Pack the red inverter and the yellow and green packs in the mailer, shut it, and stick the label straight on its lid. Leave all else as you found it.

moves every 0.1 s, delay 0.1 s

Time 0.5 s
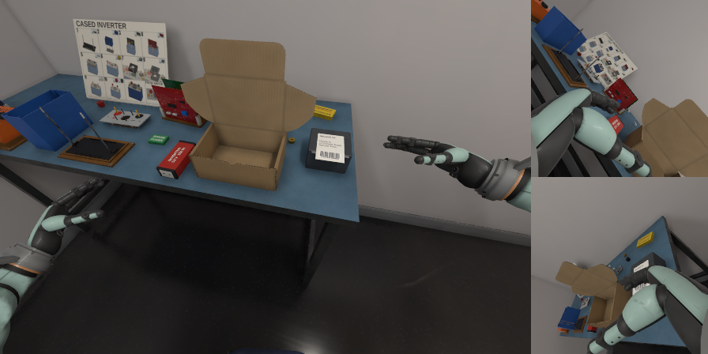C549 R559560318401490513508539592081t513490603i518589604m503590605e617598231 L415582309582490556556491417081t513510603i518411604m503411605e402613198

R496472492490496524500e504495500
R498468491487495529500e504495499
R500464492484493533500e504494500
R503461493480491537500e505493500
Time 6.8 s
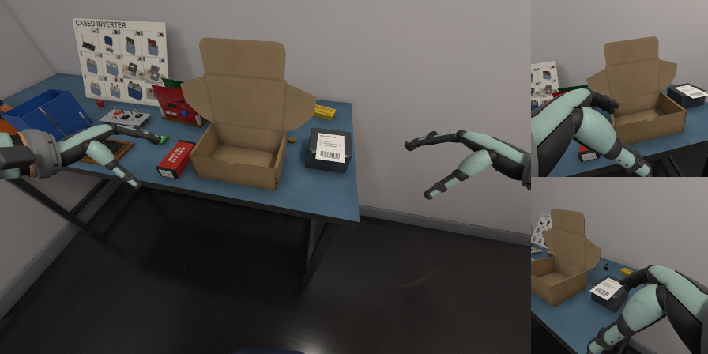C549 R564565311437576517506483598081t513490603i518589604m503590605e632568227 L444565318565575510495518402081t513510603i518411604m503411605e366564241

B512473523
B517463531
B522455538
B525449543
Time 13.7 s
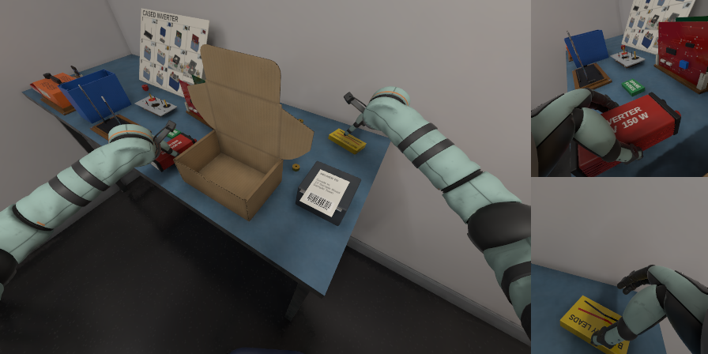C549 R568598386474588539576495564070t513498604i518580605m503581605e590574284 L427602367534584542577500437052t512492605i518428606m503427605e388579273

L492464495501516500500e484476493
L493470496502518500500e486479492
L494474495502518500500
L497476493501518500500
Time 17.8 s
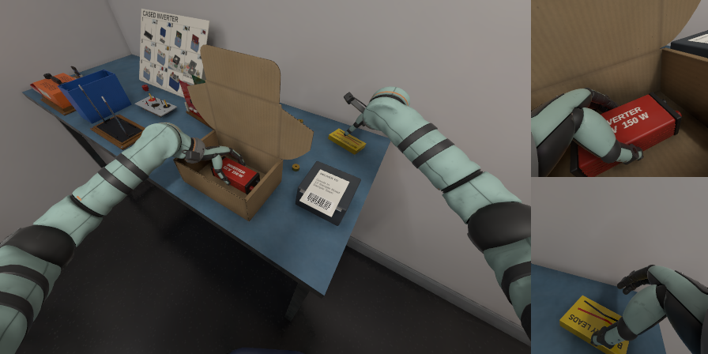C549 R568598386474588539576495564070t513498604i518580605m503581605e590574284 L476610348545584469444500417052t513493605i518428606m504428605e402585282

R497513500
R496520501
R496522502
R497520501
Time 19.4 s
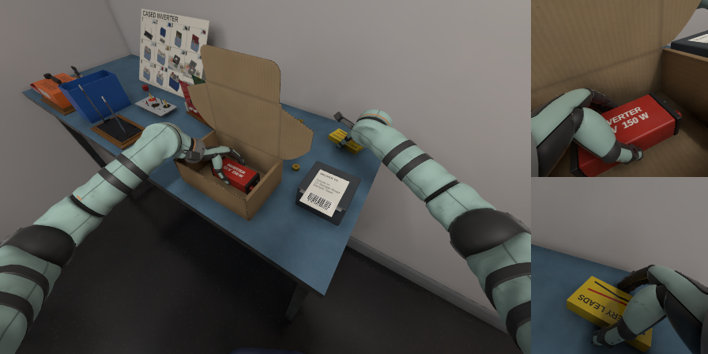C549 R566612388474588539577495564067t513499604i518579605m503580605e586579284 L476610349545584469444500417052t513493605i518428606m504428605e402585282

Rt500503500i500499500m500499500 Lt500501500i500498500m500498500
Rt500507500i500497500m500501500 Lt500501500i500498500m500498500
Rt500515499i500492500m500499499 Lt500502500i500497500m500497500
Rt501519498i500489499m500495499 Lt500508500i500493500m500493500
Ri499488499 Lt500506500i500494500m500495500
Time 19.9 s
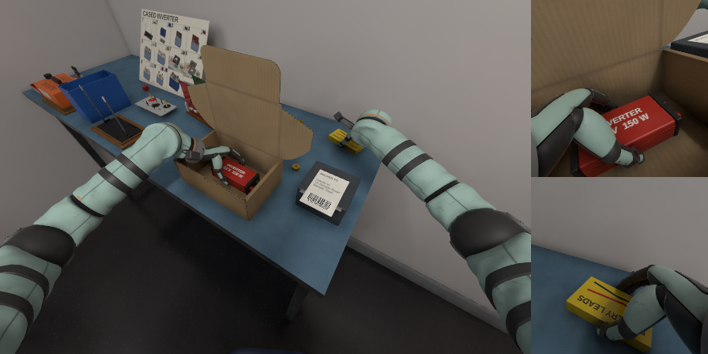C549 R566612388473588539577495564052t513508604i518573605m503573605e586579284 L476610349545584469444500417058t512496604i518425606m503425606e402585283

Rt501519497i499485498m500492499 Lt500503500i500498500m500498500
Ri499485499 Lt500499500
R500491498i500485499 L500493498
R500480497t501520497e503491503 L499483497
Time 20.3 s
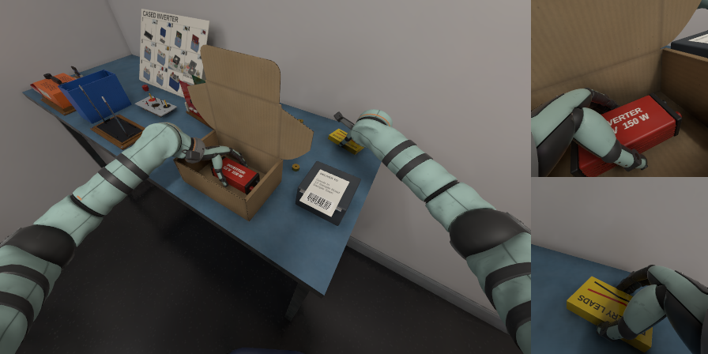C549 R566612388473588539576495564051t513509604i517572605m503572605e586579284 L476610349545584469444500417068t512502605i518421606m503421606e402585283

R500468493501499500500e509488501 L498474495
R500458487502497500500 L497468494
R500456476502493501500 L495462493501499499500e493487502
R500462464502489501500 L492459490501497499500
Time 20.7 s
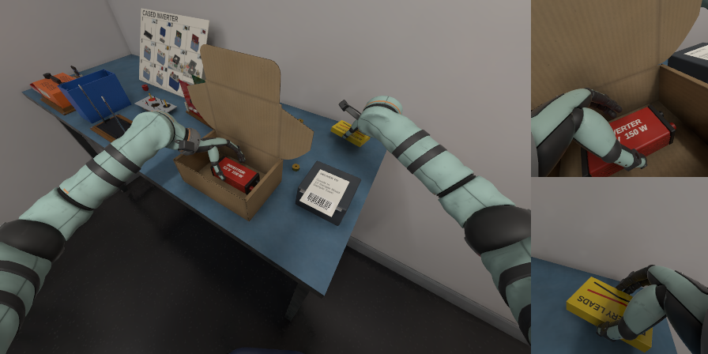C549 R566600385473588540575494566051t512508604i518571605m503572605e591575283 L475600347545584470444500417067t512501605i518421606m503421606e399580283

R500470456503486501500 L487457486500496498500
R499476452504485502500 L482458482501494497500
R498479450504484502500e537495466 L474467477502491496500
R499479449503484502500 L467479472502488494500
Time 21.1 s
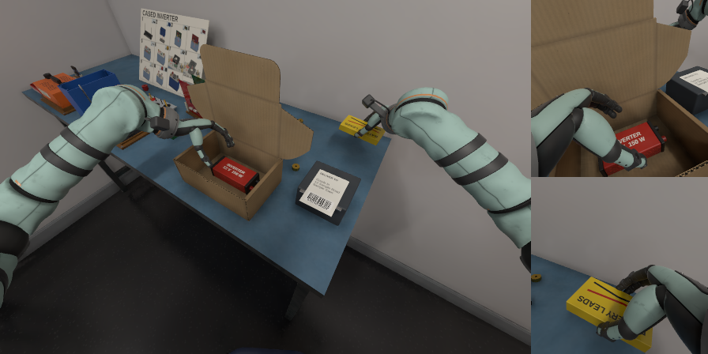C549 R565586367464585538562491578051t512508604i518571605m503572605e607575272 L469582342549583475450503413067t512501605i518421606m503421606e390572280

R498479449503483503500 L464488469503486494500
R498480449503483503500 L464492468504485494500e466495448
R499480450502484503500t503520498 L467487468504485495500e471488449
R500480450502483503500 L472478468504485496500e476480452
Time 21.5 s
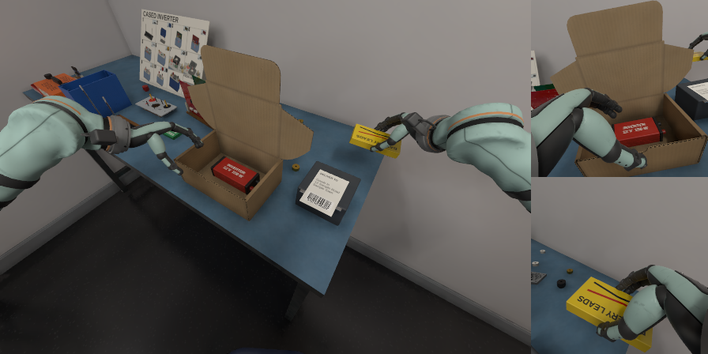C549 R564578345453582533541487590051t512508604i518571605m503572605e622570255 L455576330560579491470512405067t512501605i518421606m503421606e374568260

R500480450503483504500 L478475471503486497500e482480458
R499479450503484504500e516482455 L482478476501488497500
R498481454502484503500e510488461 L486485483500492498500
R498483460501486503500e507497466 L492493493500496499500
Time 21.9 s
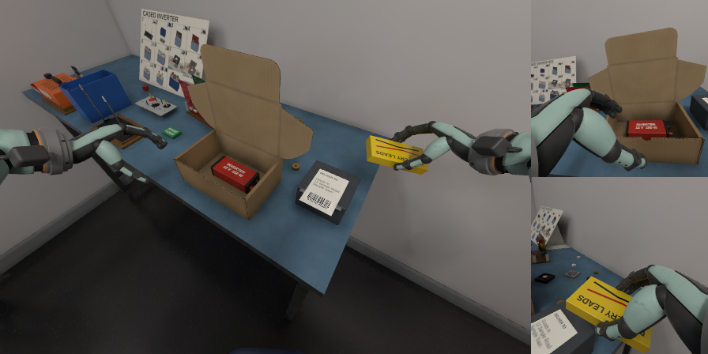C549 R564569323442578525519484597051t514508605i518571605m503572605e631561236 L444566319564576508492517402067t512501605i518421606m503421606e365560241

R499488472501490503500e502503479
R500494487
hold
hold
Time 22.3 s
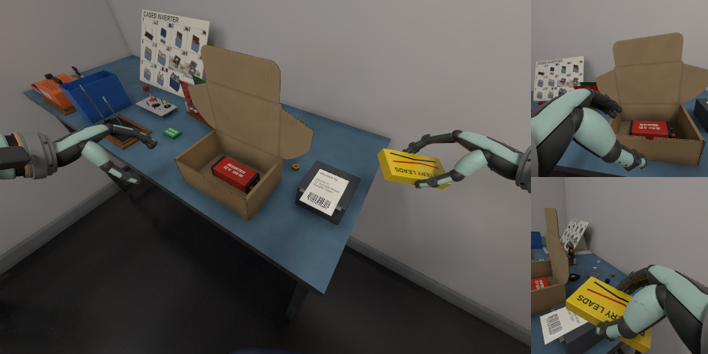C549 R563565311436575517506482598051t514508605i518571605m503571605e633561225 L443565317565575510495518402067t512501605i518421606m503421606e365560239

hold
Rt501521497m500494500
hold
R500498499 B499507495
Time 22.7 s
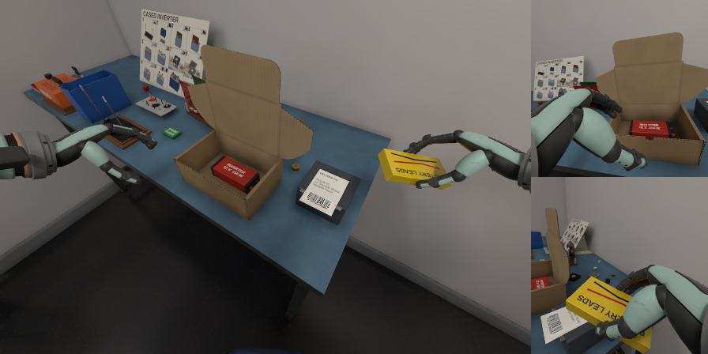C549 R563565311436575517505482598051t514508605i518571605m503572605e633561225 L442565317565576510495517402067t512501605i518421606m503421606e365560238

B497521486
L496499498 B495535477
B494545470
B493553464
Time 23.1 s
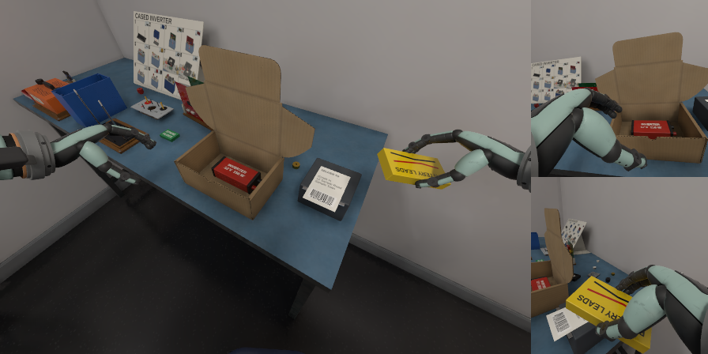C549 R562565311436575517505482598051t513508605i518571605m503572605e633560227 L441564317564576510495517402067t512501605i518421606m503421606e365561236

B492557462
B493557462
B494553464
B494545470
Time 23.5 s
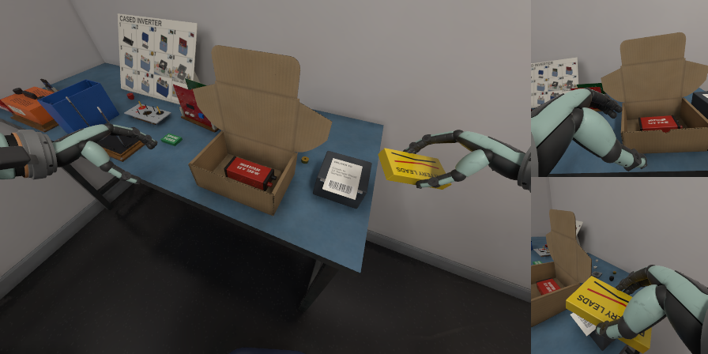C548 R563565311436575517505482598051t513508605i518571605m503572605e636561228 L443565318565575510495518402067t512501605i518421606m503421606e368560237

B495534478
B497520487
hold
hold
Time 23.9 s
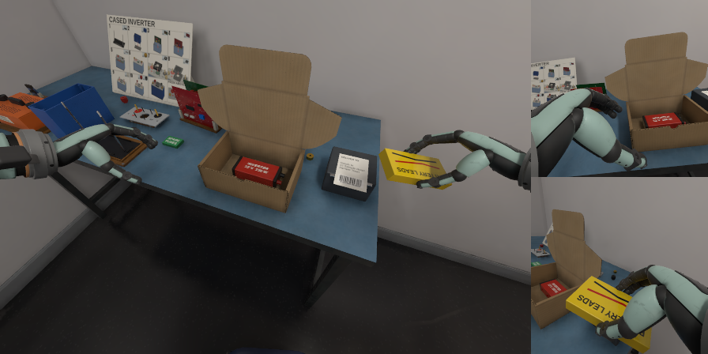C549 R564564311437575517506482598051t513508605i518571605m503572605e635561226 L443565317565575510495517402067t512501605i518421606m503421606e367560239

hold
hold
hold
hold
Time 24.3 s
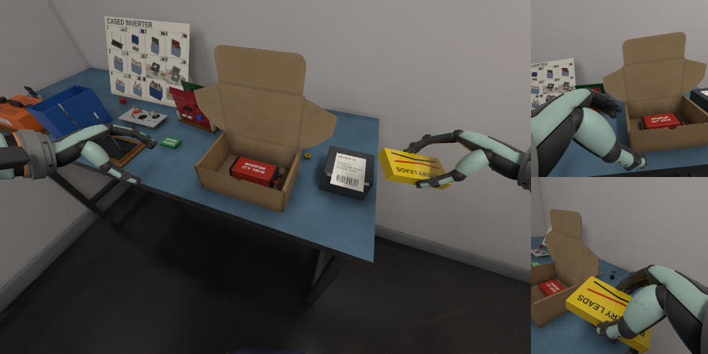C549 R563565311436575517505482598051t513508605i518571605m503572605e633561225 L442565317565576510495517402067t512501605i518421606m503421606e364560238

hold
hold
hold
hold
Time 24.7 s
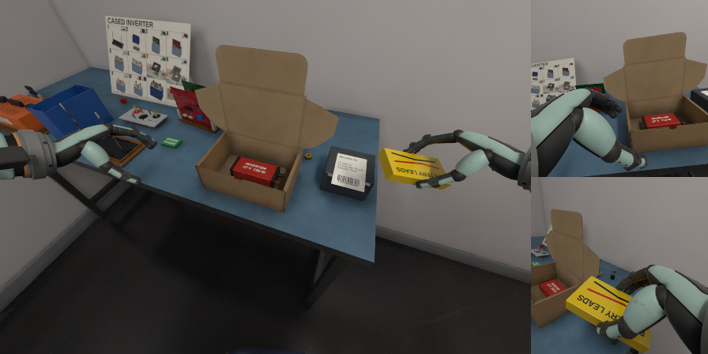C549 R563565311436575517505482598051t513508605i518571605m503572605e633561225 L442565317565576510495517402067t512501605i518421606m503421606e365560238

R500499499 L499499499
L499500499
R500499499e499497499 L500500499e501497499
Re498495498 Le502494498
R500499498e497495497 Le502494497
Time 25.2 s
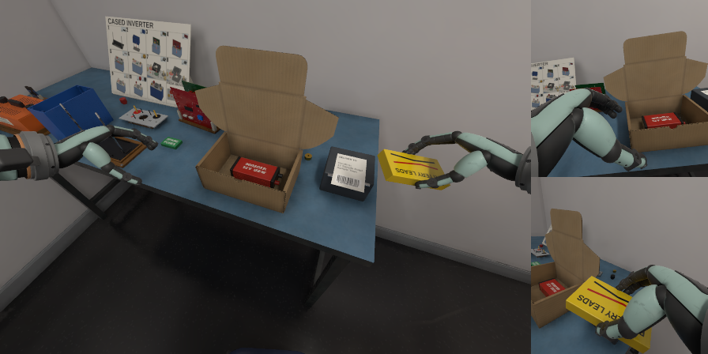C548 R563566312436575517506483598051t513508605i518571605m503572605e633562225 L442566318565575510495517402067t512501605i518421606m503421606e365561238

Re497496497 Le503495497
Re496495496 Le503494496
Rt500521497e495495496 Le504495496
Re494496496 Le505495496
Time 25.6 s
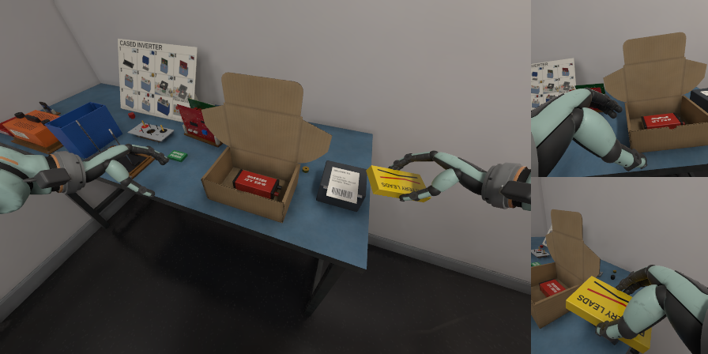C546 R563576317436575517505482598051t513508605i518571605m503572605e632569229 L443576324565575510495518402067t512501605i518421606m503421606e366568242

Re494496496 Le505495496
R500498498e495495496 Le505496496
Re495496497 L500498499e504497497
R500498499e496497498 Le504497498
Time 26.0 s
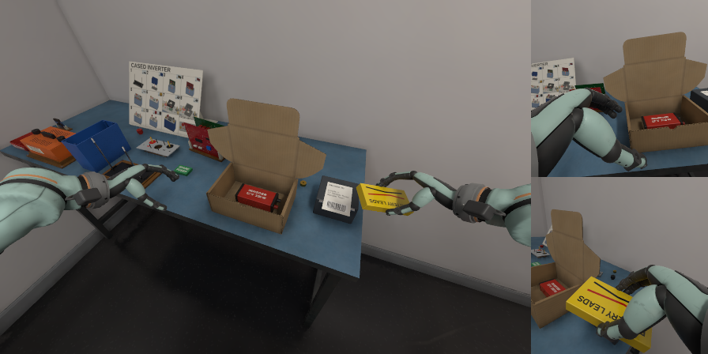C543 R564587323436575517506482598051t512508605i518571605m503572606e630578233 L443587330565575510495518402067t512501605i518421606m503421606e369577246

Re497497499 L499498499e502497498
R501497499 Le501498498
hold
hold
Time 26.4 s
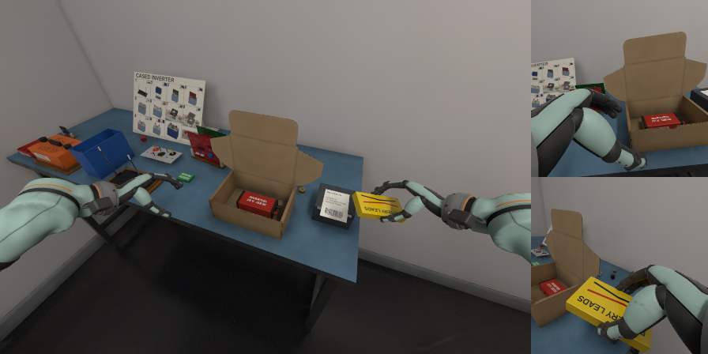C542 R564592326436575517506482598051t512508605i518571605m503572606e629582234 L443592332565575510495517402067t512501605i518421606m503421606e370581247

hold
hold
Rt503521497
B502505497
R500498499 B506515489
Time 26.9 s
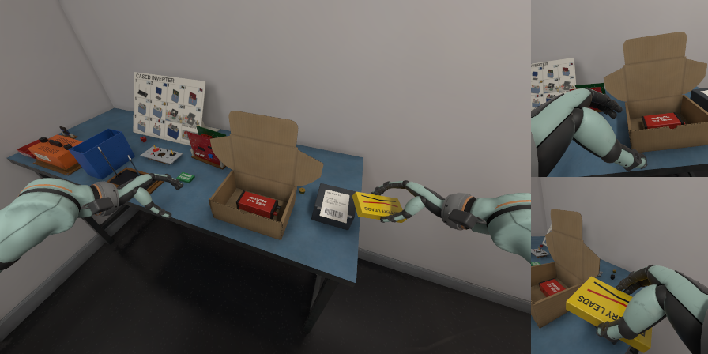C542 R564592326436575517506482598051t512508605i518571605m503572606e629581234 L443592332565576510495517402067t512501605i518421606m503421606e370581247

L498499500 B510526480
B514536473
B518545467
B522552461
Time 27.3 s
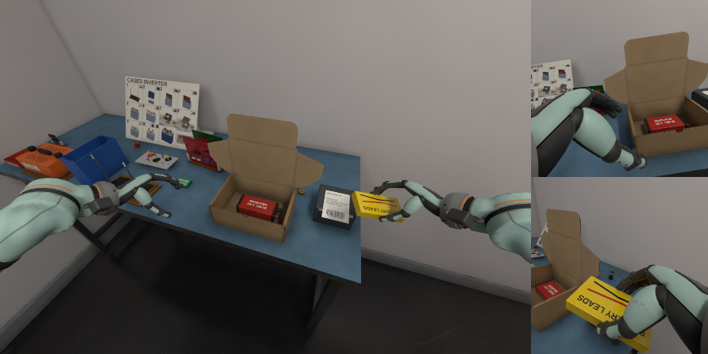C542 R563592326436575517506482598051t513508605i518571605m503572606e627582235 L443591332565576510495518402067t512501605i518421606m503421606e368581248

B523556458
B524557457
B524556458
B522552461
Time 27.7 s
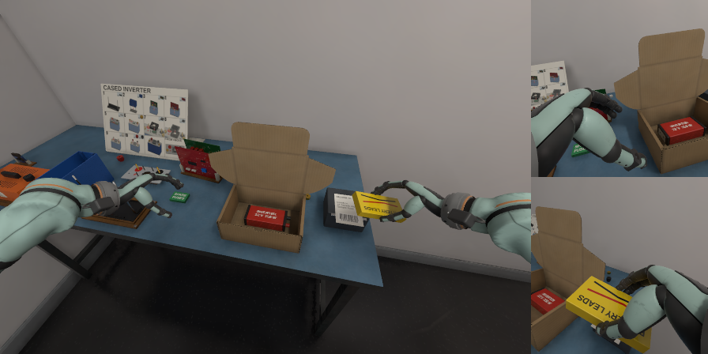C542 R564592326436575517506482598051t513508605i518571605m503572606e629582234 L444592332565575510495517402067t512501605i518421606m503421606e370581248

B519547465
B515539471
B511528478
B507517487
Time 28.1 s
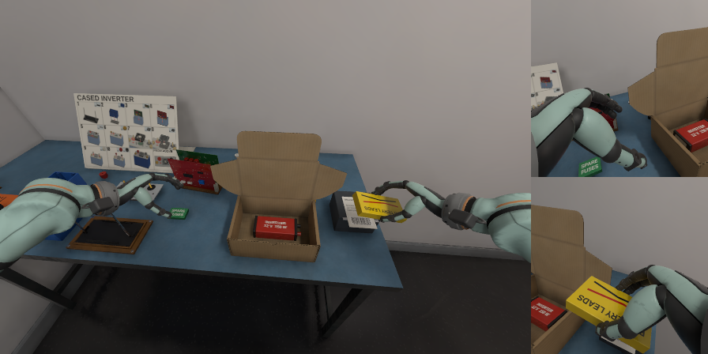C542 R565591325437575517506483598051t513508605i518571605m503572606e630581233 L444592332565575510495517402067t512501605i518421606m503421606e371581247

hold
hold
hold
hold
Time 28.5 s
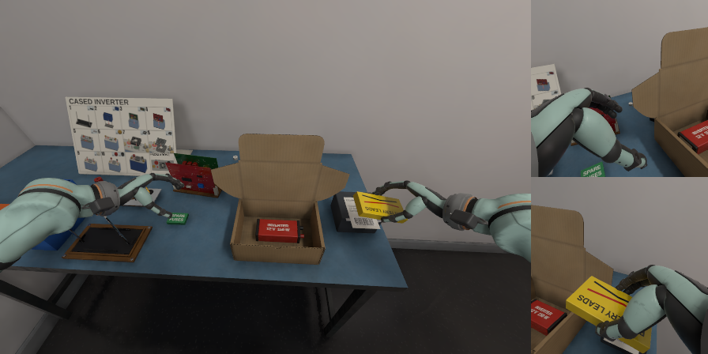C542 R565592325436575517506482598051t513508605i518571605m503572606e629581233 L444592332565576510495517402067t512501605i518421606m503421606e370581247

hold
hold
hold
hold
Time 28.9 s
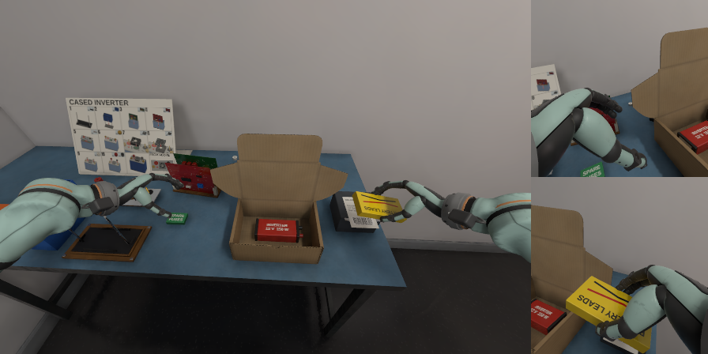C542 R564592326436575517506482598051t513508605i518571605m503572606e629581234 L444592332565575510495517402067t512501605i518421606m503421606e370581247

R488501500499500499500 L499501500500495500500t500501500i500498500m500498500
R472504502498500497500 L496504501499489500500
R461507504498501496500 L493507503499485500500
R456508505498501496500e480520537 L492508504500482499500
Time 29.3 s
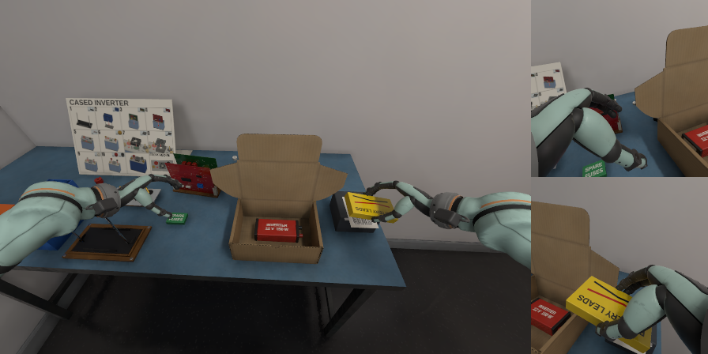C542 R558593326438577516505484599051t513508605i518571605m503572606e627583239 L442593333564576515503517401069t512501605i518420606m503420606e370582247

R454508505497501496500e475520541 L492508504500481499500
R453507504497501495500e471517543 L493508503499481500500
R452507504497501495500 L494508503499481500500
R452508505497500495500 L494508503500482499500
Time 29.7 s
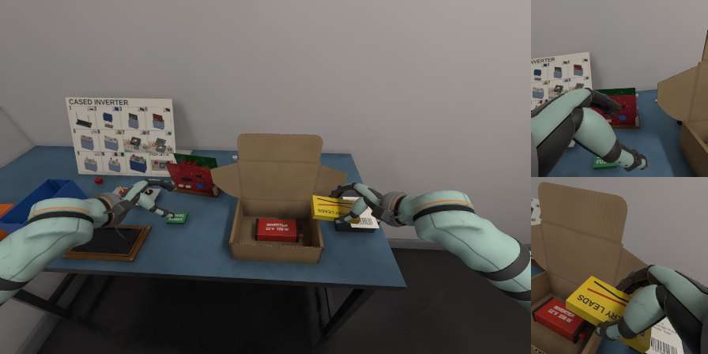C542 R538598329444582513506488599051t513508605i518571605m503572606e617591256 L439597335558575531531515406070t512502605i518419606m503419606e374590246

R453508505497500495500 L493508504500482499500
R454509505498500496500 L493508504499481500500
R457512506498500496500 L494508503499481500500
R463516507498500496500 L495508504500482499500
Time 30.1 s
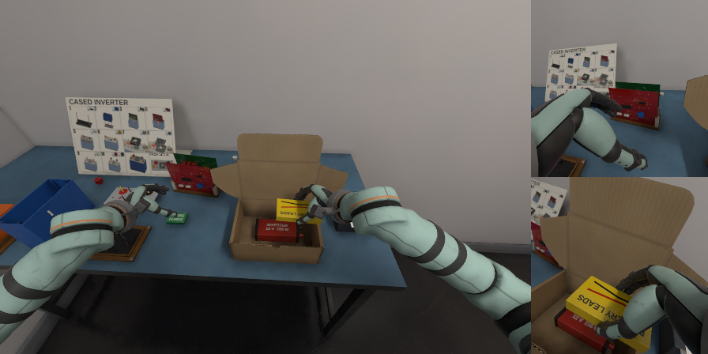C542 R517602332450586510506492600051t513508605i518571605m503572606e600596273 L436601338548575546556514418070t512502605i518419606m503419606e381600247

R476519508499500498500 L495508504500482499500
R490520507t500521497i499486499m501494499 L495508504500481500500
R498512504500500500500 L495508504500481500500
L496508504499481499500
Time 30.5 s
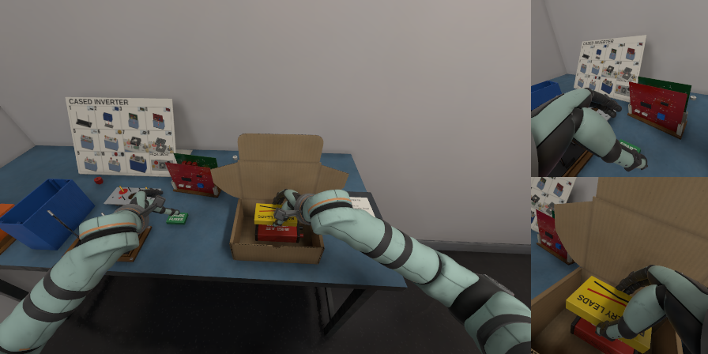C542 R505611335453588508505494600051t513508605i518571605m503572606e589599278 L432605340534574557577513438070t512502605i518419606m503419606e392610250

R502499499 L495508504500481499500
L495509505500482500500
L495509505500482500500e528511510
L494510505500481499500e527509510
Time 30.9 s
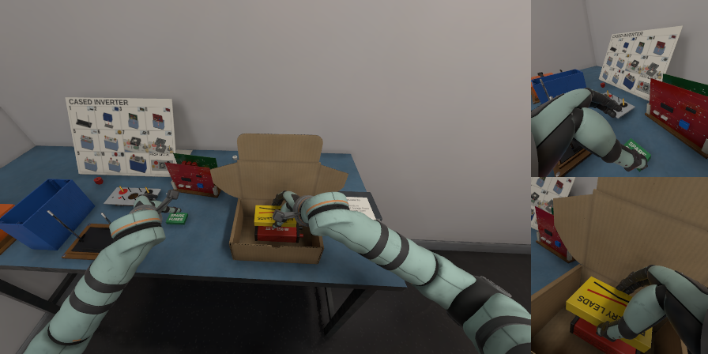C542 R505612336453588508505494600051t512508605i518571605m504572605e588600278 L429610343518574565592511462070t512502605i518419606m503419606e404618254

L494515507500481499500
L495520509500483499500e527508506
Rt502520497 L496524509500488500500e521506502
L498525508500493500500e514505499
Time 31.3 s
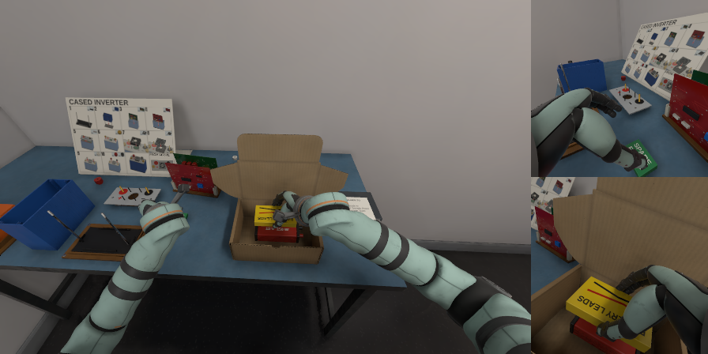C542 R505613336453588508505494600051t512508605i518571605m504572605e588600278 L426617347501574567599509489070t512502605i518419606m503419606e416622257

L499515504e507503499
hold
R500498499
hold
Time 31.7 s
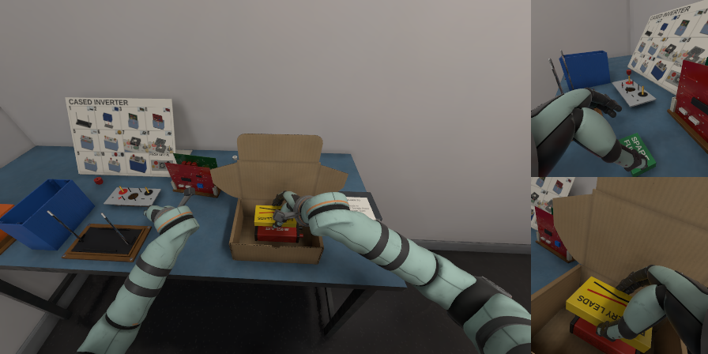C542 R505612335453588508505494600051t513508605i518571605m504572605e588600278 L425624349497574567599509495070t512502605i518419606m503419606e420623256

L500499499
hold
hold
R500499500
Rt503521497m500493499
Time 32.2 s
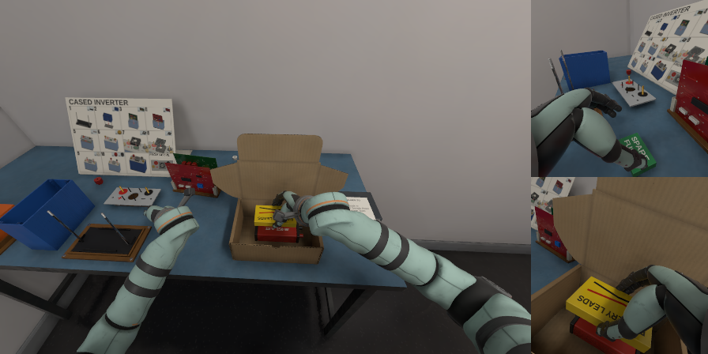C542 R505613336453588508505494600051t513508605i518571605m504572605e588600278 L425625349497574567599509495070t512502605i518419606m503419606e420623256

hold
hold
R500510503500501500500
R500522507
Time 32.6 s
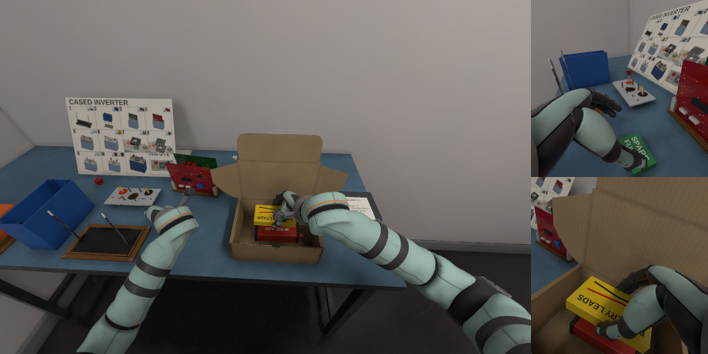C542 R505613336453588508505494600051t514508605i517571605m504572605e588600278 L425625349497574567599509495070t512502605i518419606m503419606e420623256

R500526507
R501526505
R501522502
R500516500500501500500
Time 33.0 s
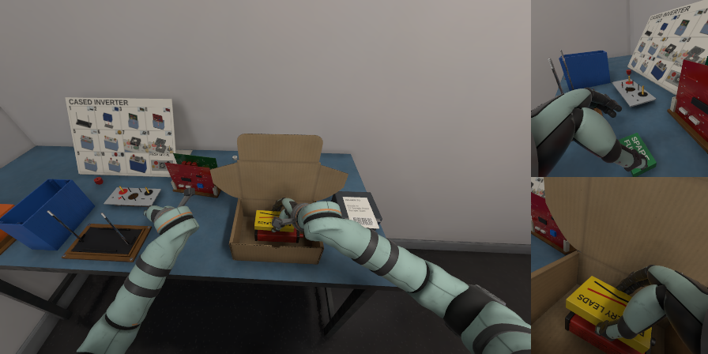C542 R505624339454588508506494600051t514508605i517571605m504572605e587604275 L425625349497574567599509495070t512502605i518419606m503419606e420623256

R500508498
R500501499500500500500
Rt500521497m500494499
hold
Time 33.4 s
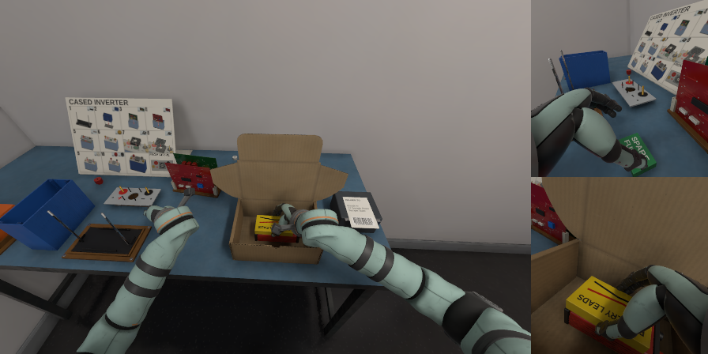C542 R505629339454588508507495600051t514508605i517571605m504572605e586605273 L425625349497574567599509495070t512502605i518419606m503419606e420623256

L500500499t500502500i500498500m500498500
L500509502
L500518505e502501499
L500521506e505502498
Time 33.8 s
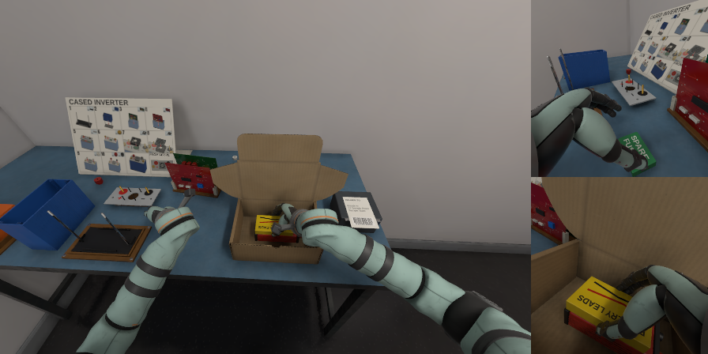C542 R505629339454588508507495600051t513508605i517571605m504572605e586605273 L425627350497574567599509495073t512503605i518417606m503418606e420623256

L500522506501500501500
L501519505
L500515503
L500508501
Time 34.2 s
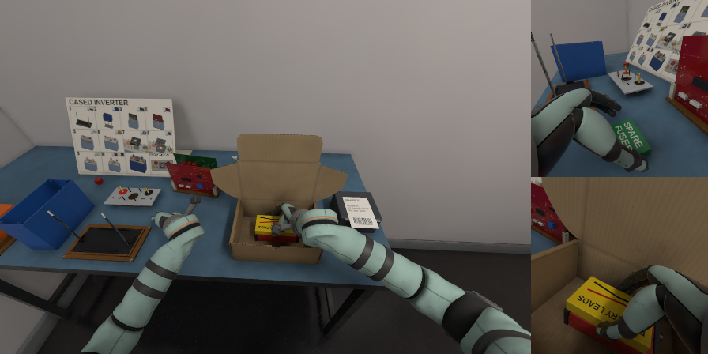C542 R505629339454588508507495600051t513508605i517571605m504572605e586605273 L425637353496574568599510495074t512504605i518417606m503417606e421624255

hold
hold
hold
R500499499t500510499i500493500m500497500 Lt500495500i500505500m500505500
Rt499500500i500499500m500499500 Lt500489500i500510500m500511500
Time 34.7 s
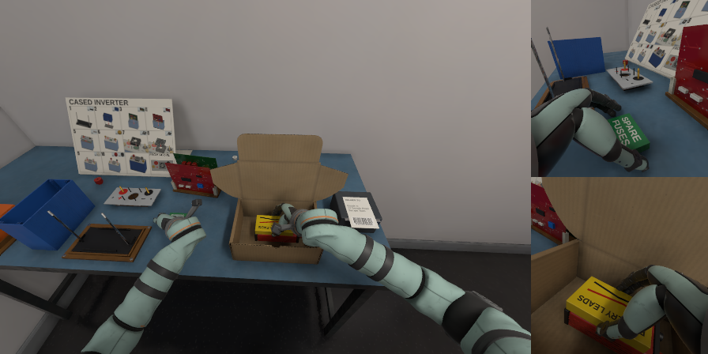C542 R505629339454588508507495600051t513508605i517571605m504572605e586605273 L425639353496574568599510495074t513504605i518417606m503417606e420624255

Rt500499500i500501500m500501500 Lt500488500i500511500m500511500
Rt500499500i500502500m500502500 Lt500493500i500506500m500506500
Rt500499500i500502500m500503500 Li500501500m500500499
Rt500498500i500503500m500503500 Lt500492500i500502500m500502499
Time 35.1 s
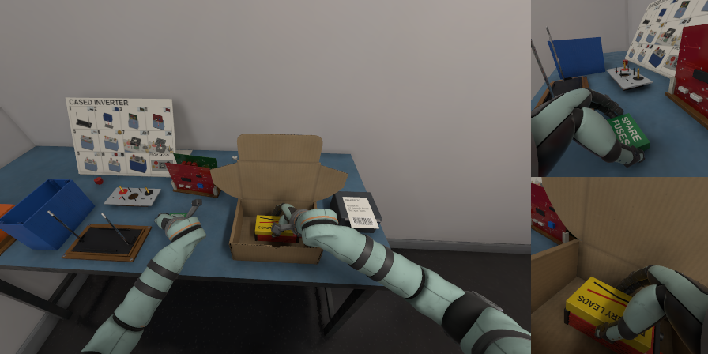C542 R505629339454588508507495600054t513506605i517573605m503573605e586605273 L425639353496574568599510495055t513495605i518428606m503426606e420624255

Rt500491500i500507500m500507500 Lt500488500i500505500m500504499
Rt500493500i500505500m500505500 Lm500505500
Lt500488499i500507500m500510500
Rt500499500
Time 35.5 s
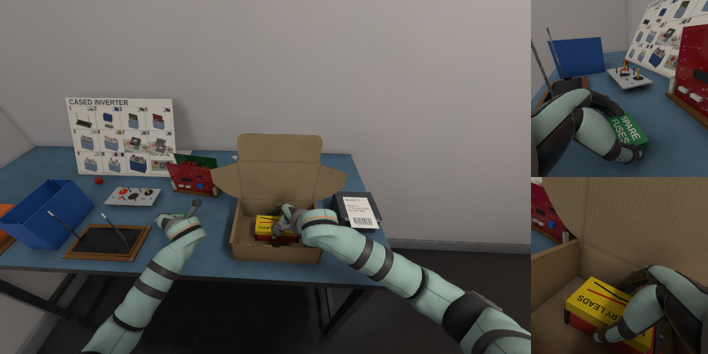C542 R505629339454588508507495600067t513500605i518579606m503579606e586605273 L425639353496574568599510495053t513492605i518430606m503424605e420624255

R501492498 L501492499t500488499m501510499
R502482496 L503481498500502500500
R504472493 L508473495500506500500i500505499e497499501
R509464490500500501500e511487506 L515468492500511500500e493498499
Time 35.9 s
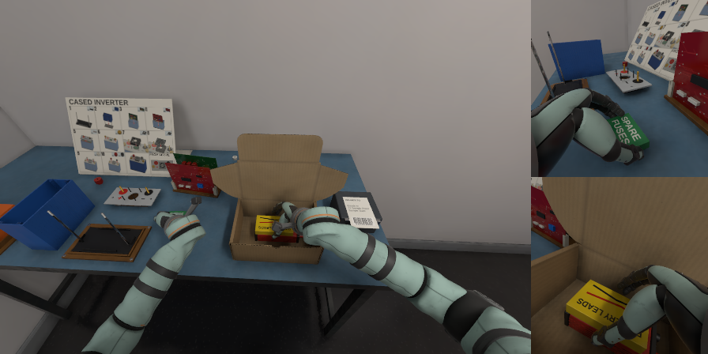C542 R506626339454588508507495600068t513498605i518579606m503580606e587605274 L425635353497574568599510493052t513493605i518431606m503426606e421624255

R518463486501500502500e520486501 L520470489500515500500e491498497
R529468483501500503500 L523477488500517500500e488498495
R537475480501500503500 L525482488501518500500
R543481479501499503500 L525485488501518500500
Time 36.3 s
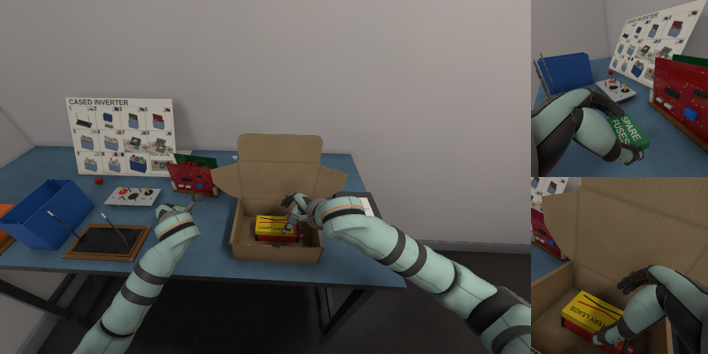C542 R513611333451587509507494600068t513499605i518579605m503580606e596599273 L434624349511574566596510473052t513493605i518431605m504426605e417623254

R546484481502499504500 L526487488500518500500
R546484483503499504500 L527486489500518500500e488495501
R546482484503499504500 L529486489500518500500e488494504
R546482486503499504500 L530486490500518500500
